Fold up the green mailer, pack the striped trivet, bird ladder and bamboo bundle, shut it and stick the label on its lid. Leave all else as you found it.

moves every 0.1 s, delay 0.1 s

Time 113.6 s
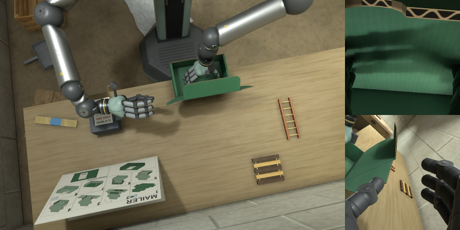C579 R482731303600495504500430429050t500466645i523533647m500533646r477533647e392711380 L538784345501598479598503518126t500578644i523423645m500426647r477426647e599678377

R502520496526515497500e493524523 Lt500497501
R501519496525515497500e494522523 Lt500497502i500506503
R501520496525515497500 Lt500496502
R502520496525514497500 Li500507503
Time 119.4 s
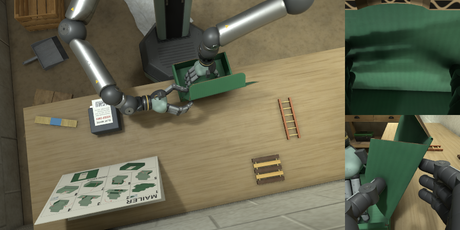C579 R517748314597518519519499402046t500467644i523530646m500531646r477531646e409719369 L538784345501598479598503519126t500574645i523426646m500426647r477426647e599677377

R487503504516502502500t500497500
R491502503511502502500 Lt500496501
Rt500500501
hold
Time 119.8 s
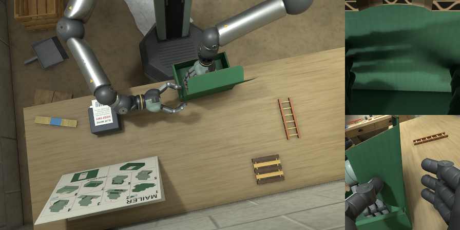C579 R511749315597517519515520403051t500464644i523533646m500533646r477533646e407720371 L538784345501598479598503519126t500575645i523425646m500426647r477426647e599678377

R501500501500500500500 Li500502501
Rt500501500
Rt500499500i500502501m500502501r500502501 Li500503501m500501500r500501500
R494500497501498500500t500496500i500505501m500505501r500505501 L502504505500499500500t500494500i500506500m500505500r500505500
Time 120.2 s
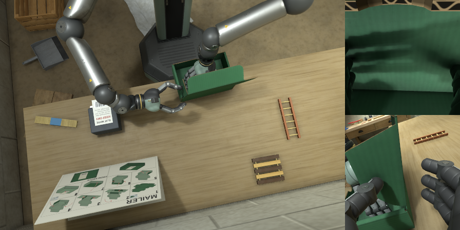C579 R511749315597517519515520403051t500465645i523533646m500533646r477533646e407720371 L538784345501598479598503519126t500575645i523425646m500426647r477426647e599678377

R484500493502496501500t500492500i500508500m500508500r500508500 L503496507500498500500t500491500i500509500m500508500r500508500
R473500490502493502500t500489500i500510500m500510500r500510500e510470479 L503482509499496500500t500489501i500511501m500510500r500510500
R464500491500490503500t500488500i500512500m500512500r500511500 L503468509499495500500t500489500i500510501m500510500r500510500
R464498500493486505500t500488500i500512500m500512500r500512500 L503462510500495500500t500491500i500509500m500510500r500510500
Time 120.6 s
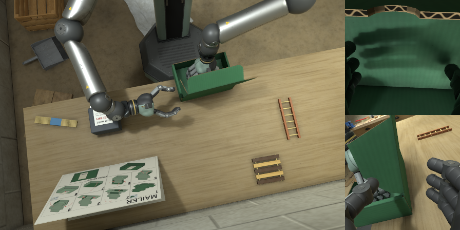C579 R500751311594519529525523406071t500455645i523544647m500544647r477544647e411709363 L539777347502598479597503524109t500564645i523435647m500438647r477438647e601673378

R470499513485483507500t500488500i500512500m500512500r500512500 L504463511500495500500t500493500i500510500m500510500r500510500e503476505
R476500522480482509500t500487500i500512500m500512500r500512500 L511466513500494501500t500495500i500511500m500510500r500511500e510475509
R479501527479481509500t500486500i500512500m500512500r500512500 L520468516501493502500t500495500i500511500m500511500r500511500e520470516
R481501528478481509500t500487499i500511499m500511499r500511499 L532477520502492505500t500494500i500511500m500511500r500511500e537477525
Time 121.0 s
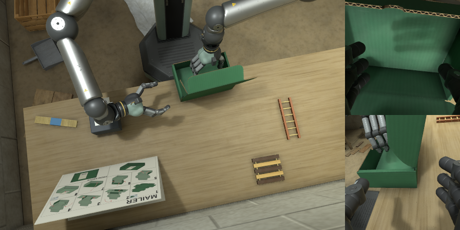C579 R488751318581538544546502411100t500441646i523558647m500558647r477558647e410691359 L543762353503598480595504532089t500557646i523448647m500450647r477450647e606661383

R483502528478481509500t500489500i500511499m500511499r500511499 L543487522502492508500t500492500i500511500m500511500r500511500e554492535
R485502527479481509500t500488500i500511500m500509500r500509500 L549493522502491510500t500491500i500512500m500511500r500512500
R487501526479481510500t500492500i500509500m500507500r500507500 L550494521503489512500t500491500i500512500m500510500r500510500
R492501523479482510500m500505500r500505500 L546495518504485515500t500491500i500505500m500505500r500505500
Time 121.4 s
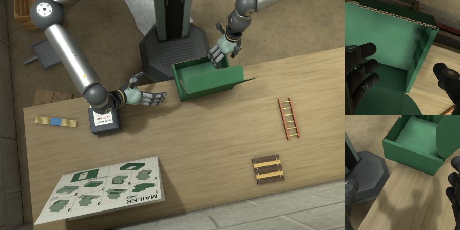C579 R480753329562563547570483430126t500428646i523573647m500571647r477571647e404679363 L562757362491598482587517545068t500549646i523462647m500463647r477464647e632661402

R498501521479482509500t500497499m500503500r500503500 L543496513504482518500t500490500i500505500m500504500r500503500
R506501517479482508500 L539496510504480520500t500490500
R514502513479482509500 L537497508505480521500t500495500i500501500m500501500
R519502511479482509500 L536497507505480521500t500492498i500506499m500506499r500506499
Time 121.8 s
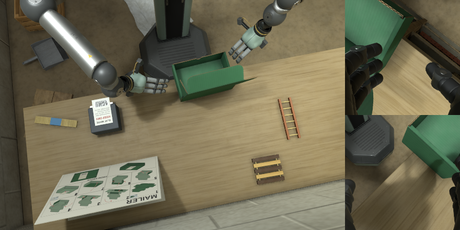C579 R482754336541583537588475459126t500425645i523574646m500574647r477574647e403672364 L579755367467593482563536569055t500539646i523466647m500466647r477466647e652672433

R522501511479482509500t500499500 L535497506504480520500t500499500i500501500m500501500r500501500
R522501511479482508500 L532498504504480520500t500497500
R522502511479482508500 L529498502504480521500m500498500
R522503511479482508500 L524499496504480521500t500498500
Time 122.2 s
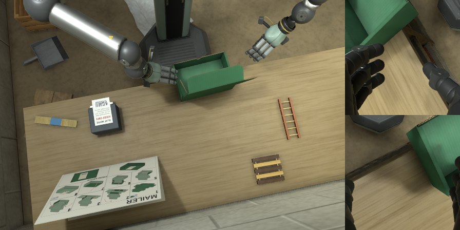C579 R491756341522596516597479492126t500424645i523574646m500574647r477574647e410667360 L593754368446580474526545585051t500536645i523467647m500467647r477468647e656681457

R522502511479482508500 L519500489505480520500
R524503511479482509500e538485485 L514501482505480520500
R527504512479483508500e546484485 L509501478504480521500
R534503512484487506500 L507502476504480521500
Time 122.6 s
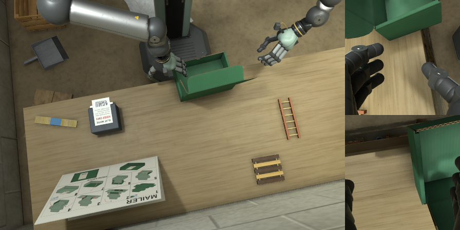C579 R502757345509599489597493523126t500424645i523574646m500574647r477574647e426661355 L600754361434564461486541590051t500535645i523467647m500467647r477467647e656684463

R542502512490492504500 L506502476504480520500
R546503511495496502500 L505502475504480520500
R546503510 L505501475504480521500
R545504508500500499500e549503497 L504501475504479521500
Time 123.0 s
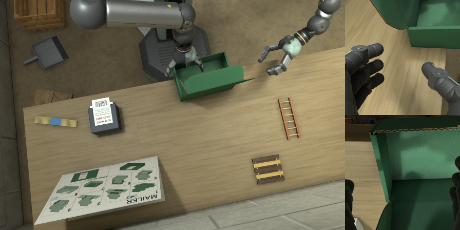C579 R524759350507598481595500531126t500424645i523574646m500574647r477574647e450660350 L604755348431543442445522581050t500535645i523467647m500467647r477467647e656686461

R544505506e547504500 L503501474503479520500
R534514497e537511500 L503501475503479520500
R521525486 L503501475504480521500
R509523484 L502500480503484517500
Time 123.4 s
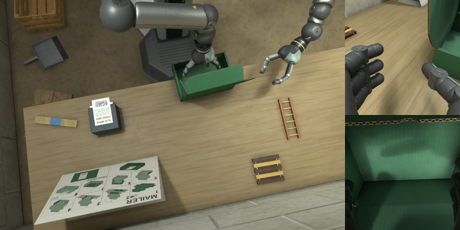C579 R537765348507598481595499530126t500424645i523574646m500574647r477574647e466664350 L607756338439529426423500564050t500535645i523467647m500467647r477467647e656690456

R501514491 L499499487502489510500
R499507497 L499499493501492506500
R499506499 L499499494501494506500
R500506499 L500500494501494506500
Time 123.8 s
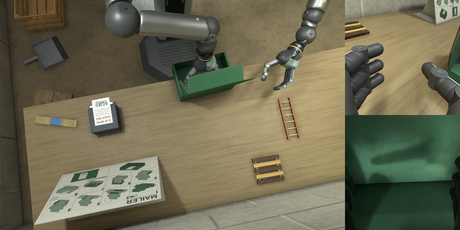C579 R538770345507598481595499531126t500424645i523574646m500574647r477574647e467668349 L608756333446523419416488553050t500535645i523467647m500467647r477467647e655692453

R500507498 L500499492501494506500
R499507498 L499500492501494506500e498515501
R499507499 L499499492501494506500e497522506
R499506500e501510499 L501500495501495505500e496524509
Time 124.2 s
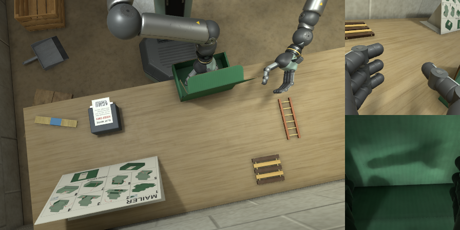C579 R538774344507598481595499530126t500424645i523574646m500574647r477574647e467670349 L608756329451520415413480545050t500535645i523467647m500467647r477467647e655697453

R499505501e501511499 L500499495501495505500e496522509
R499506501 L501500495501495505500e495523508
R499509501 L501499497500496503500e496517505
R499512501
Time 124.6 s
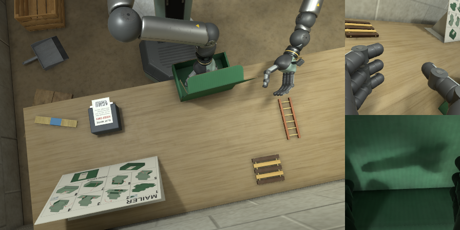C579 R538777344507598481595499531126t500424645i523574646m500574647r477574647e467674349 L609756327455518412412473539050t500535645i523467647m500467647r477467647e653706457

R499514501
R498515501
R498512501
R499509501
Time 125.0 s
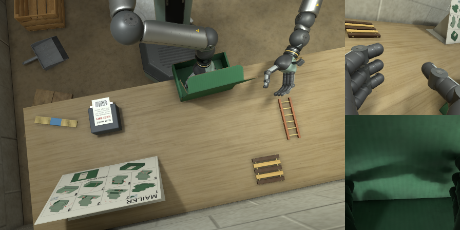C579 R538783344507598481595499530126t500424645i523574646m500574647r477574647e468678349 L609756327456518412412473539050t500535645i523467647m500467647r477467647e653706457

R499505501
R499504501
L499499500
R499503501i500497501
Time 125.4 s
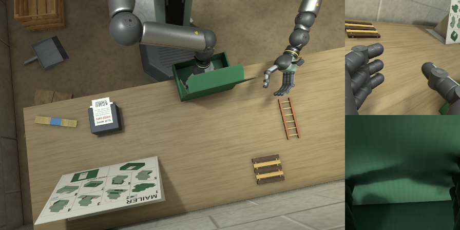C579 R538784344509598481595497531126t500424645i523576646m500574647r477574647e467679348 L609756327456518412412474539050t500535645i523467647m500467647r477467647e653706457

R499503501499500502500i500497502
Ri500496502
hold
Rt500501501 L498499500
Ri500495502
hold
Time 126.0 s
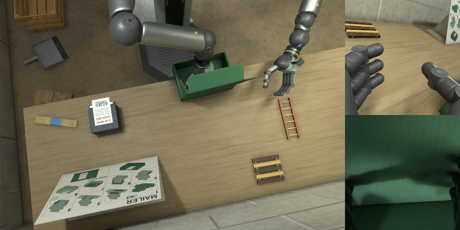C579 R538784344509598482595497531126t500424645i523576646m500574647r477574647e467679348 L609756327456518412412474539050t500535645i523467647m500467647r477467647e653706457

hold
R498506500499500501500i500495502 L493497499499502498500
R498508500499500500500 L485495497498503496500
R498508500t500502500i500494502 L477493495497504495500
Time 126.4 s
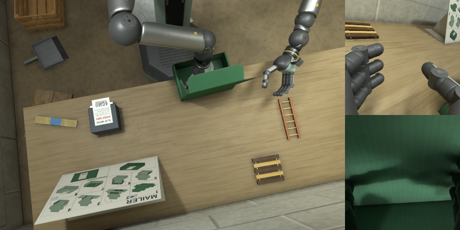C579 R538784344510598482595496531126t500423645i523575646m500574647r477574647e466679348 L606755326454517413412477541050t500535645i523467647m500467647r477467647e653707456

L474493496497505494500
L478493505497504495500
Rt500503501 L485494516
R498508500499500501500t500504502 L489495523500501499500
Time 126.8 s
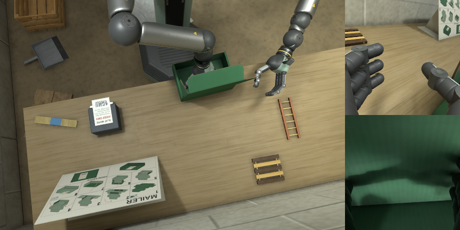C579 R538784344510598482595496531126t500423644i523575646m500574647r477574647e466679348 L597752330451518415413484546050t500535645i523467647m500467647r477467647e653706456

Ri500493503 L489495524
L485495520500504500500
Rt500505502 L481496515500509500500
Ri500493503 L479496508500515501500t500503500
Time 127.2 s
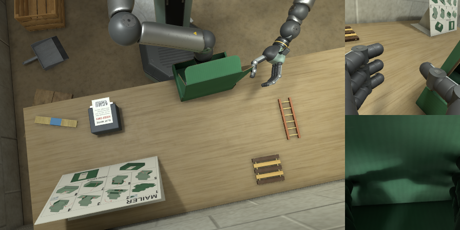C579 R538784344510598482595496531126t500423644i523575646m500574647r477574647e466679348 L592751337446518418416485552048t500532645i523467647m500467647r477467647e654702460

L478496502500519501500t500504500
Rt500506503 L479497498500522500500t500504500
Ri500492504 L480499497500523500500t500504500
Rt500506503 L482499496500523500500
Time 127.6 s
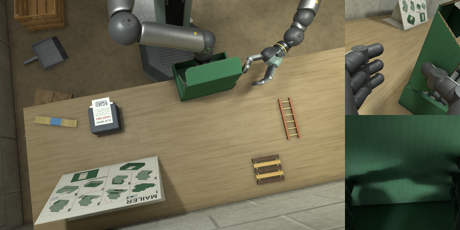C579 R538784344510598482595496531126t500423644i523575646m500574647r477574647e466679348 L583750338423517438436484575049t500533645i523467647m500467647r477467647e653706453

L481498496500522499500
Ri500491503 L480497493497521498500t500505501
Rt500507503 L478497490494519498500t500506501
L478496489491517497500e488499459
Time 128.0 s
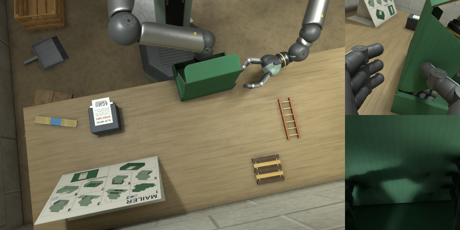C579 R538784344510598482595496531126t500423645i523575647m500574647r477574647e466679348 L575750335408517465463489592049t500533644i523467647m500467647r477467647e649710437

Ri500491503 L480496488488513496500t500506501
L484495488484509494500
Ri500490503 L487496489480505494500
L488495490478503494500t500501501
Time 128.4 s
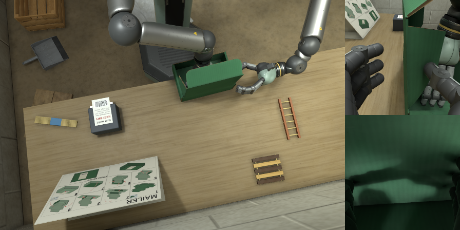C579 R538784344510598482595496531126t500423645i523575646m500574647r477574647e466679348 L569747331405517475477513596054t500539645i523467647m500467647r477467647e646708426

Rt500508502 L489496490478503494500t500499500
L490495492478503494500t500498500
Ri500489504 L491495494478503495500t500497500
L492495495478503495500t500496500
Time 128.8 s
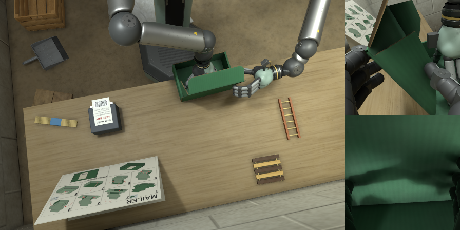C579 R538784344510598482595496531126t500423644i523576646m500574647r477574647e466679348 L565745327405517475485546588054t500539645i523467647m500467647r477467647e645707423

Rt500509503i500488504 L493495495479503495500t500496500
Rt500509504 L494496496482503496500t500495500
Ri500487504 L496497498488502497500
Ri500487505 L499499500498500499500t500495500
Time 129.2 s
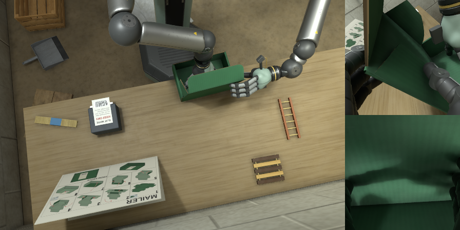C579 R538784344510598482595496531126t500423644i523576646m500574647r477574647e466679348 L563744326405517475492567573052t500537645i523467647m500467647r477467647e644706421

Rt500510504i500487505 L501501501507499502500t500495499e500498500
Ri500486505 L503502503514498503500
Rt500510504 L505503504518497504500
L506505505520496505500
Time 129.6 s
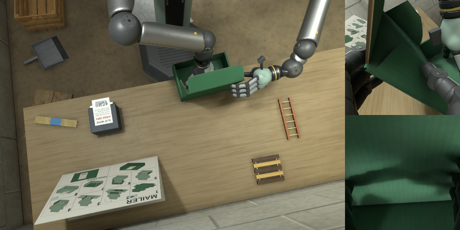C579 R538784344510598482595496531126t500424644i523576646m500574647r477574647e467679348 L564745327405517475487553584049t500534645i523466647m500467647r477467647e645706422

Ri500485505 L506505505520496505500
Rt500510504 L506505505520496504500
L507504506520497504500t500499500
Ri500484505 L509504508520497505500
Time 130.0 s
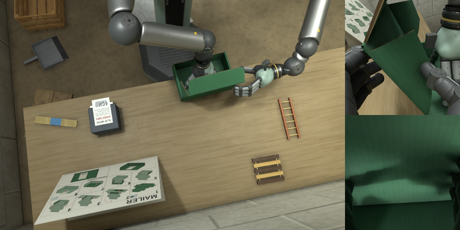C579 R538784344510598482595496531126t500424645i523576646m500574647r477574647e467679348 L568747330405517475479524595048t500533645i523466647m500467647r477467647e645708425

Rt500511504 L512504509519496505500t500499500
L511504508516497504500t500501500
L507503506512498503500
Ri500484505 L503501503506499501500
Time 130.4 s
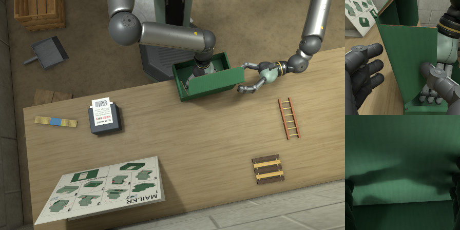C579 R538784344510598482595496531126t500424645i523575646m500574647r477574647e466679348 L572749333405517474474499597049t500533645i523466647m500467647r477467647e647709429

Ri500483506 Lt500501500
Lt500501500
Rt500512505
hold
Ri500482505 Lt500501501
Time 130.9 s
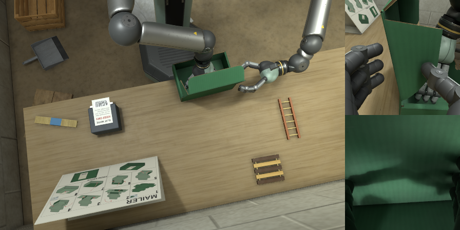C579 R538784344510598482595496531126t500424645i523575646m500574647r477574647e466679348 L573749333405517474474498596050t500534645i523466647m500467647r477467647e647708429

L499500499
hold
Rt500512504 L498500499
L498500500
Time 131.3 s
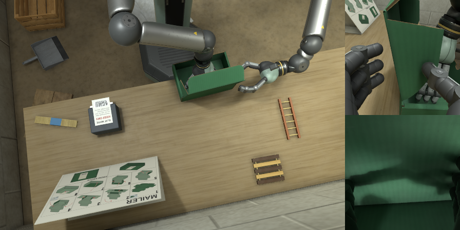C579 R538784344510598482595496531126t500424645i523575646m500574647r477574647e467679348 L573749333405517475474498596051t500535645i523466647m500467647r477467647e647708429

hold
Ri500481506 L499500500
Rt500512504 L501500500t500500499
L508500502502500501500
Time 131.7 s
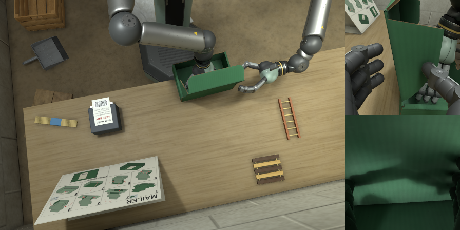C579 R538784344510598482595496531126t500424645i523575646m500574647r477574647e467679348 L573749333405517475474498596051t500535645i523466647m500467647r477467647e647708429

L517501504504499501500
Ri500480506 L528502507506498501500
L535502510507499501500
R499508496 L535503517507499499500e508487512
